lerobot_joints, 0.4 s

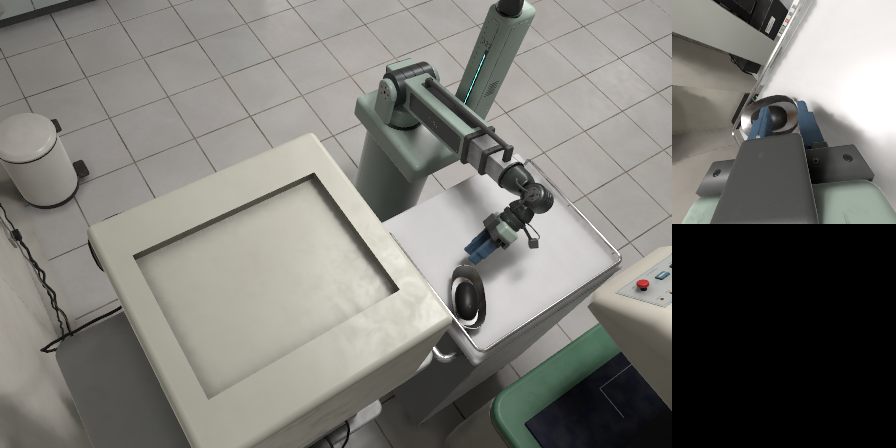R joints -85 105 48 48 -47 -95 122, 263 578 1001, 73 1 -68, -49 -69 -53, 38. Camera 1084 924 2341, -35 -38 -85, -84 54 10
{"j1.pos": -84.6, "j2.pos": 104.6, "j3.pos": 48.5, "j4.pos": 48.5, "j5.pos": -46.7, "j6.pos": -95.4, "j7.pos": 121.9, "grip.pos": 40}

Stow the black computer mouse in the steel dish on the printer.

{"j1.pos": -84.0, "j2.pos": 100.2, "j3.pos": 49.0, "j4.pos": 49.0, "j5.pos": -46.4, "j6.pos": -92.0, "j7.pos": 124.7, "grip.pos": 40}
